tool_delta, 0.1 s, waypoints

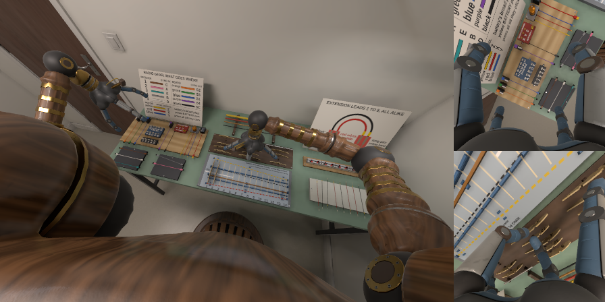R 127 759 419, 0 100 0, 22 0 97, 8, tips 0 -14 179, 137 0 165, 0 14 179, -146 0 158. L -487 571 561, 32 94 13, 79 -18 -59, 195, tips 0 110 179, 110 0 179, 0 -110 179, -110 0 179. Base. Camera 1634, 0 87 50, 100 0 0

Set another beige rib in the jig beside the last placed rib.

R499501501500499500499t500500500i505500495m500500500r501500501 L500499500 B501500500
